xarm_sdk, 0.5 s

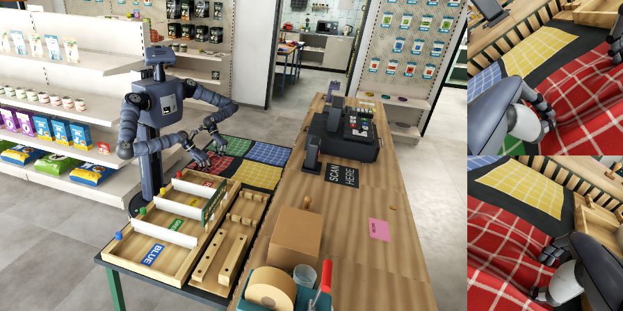R 481 -82 17, 3 19 -98, 99 14 6, 42, tips 15 13 125, 24 70 125, 6 69 125, -10 40 66, -21 39 59. L 459 86 17, 11 -18 -98, -99 -5 -11, 0, tips 16 -33 124, 22 -47 124, 8 -47 124, -10 -43 56, -22 -41 51. Base. Camera 1464 -1208 929, -50 72 -49, 80 59 5
right.set_servo_cartesian([481.2, -82.0, 17.1, 176.8, -10.8, 98.4])
right.set_gripper_position(370)
right.move_thumb(14.9, 12.5, 125.0)
right.move_index(23.6, 69.9, 125.4)
right.move_middle(6.4, 68.7, 125.5)
right.move_ring(-9.8, 40.2, 66.1)
right.move_little(-21.5, 39.1, 59.2)
left.set_servo_cartesian([458.7, 85.7, 16.6, -173.8, -10.8, -88.3])
left.set_gripper_position(0)
left.move_thumb(15.6, -33.0, 123.7)
left.move_index(21.9, -46.6, 124.4)
left.move_middle(7.6, -47.1, 124.3)
left.move_ring(-9.8, -42.5, 55.7)
left.move_little(-21.8, -41.5, 50.7)
base.move(0.0, 0.0, 0.0)

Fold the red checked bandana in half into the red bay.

right.set_servo_cartesian([490.3, -81.6, 13.0, 176.1, -10.7, 98.6])
right.set_gripper_position(214)
right.move_thumb(14.9, 11.9, 124.8)
right.move_index(23.6, 60.3, 125.4)
right.move_middle(6.4, 59.0, 125.5)
right.move_ring(-9.8, 40.3, 66.3)
right.move_little(-21.2, 39.3, 59.0)
left.set_servo_cartesian([459.6, 86.6, 10.4, -174.2, -10.5, -88.1])
left.set_gripper_position(3)
left.move_thumb(17.5, -53.8, 116.5)
left.move_index(19.6, -36.3, 120.4)
left.move_middle(5.1, -38.6, 119.6)
left.move_ring(-9.9, -42.8, 55.4)
left.move_little(-21.4, -41.3, 51.1)
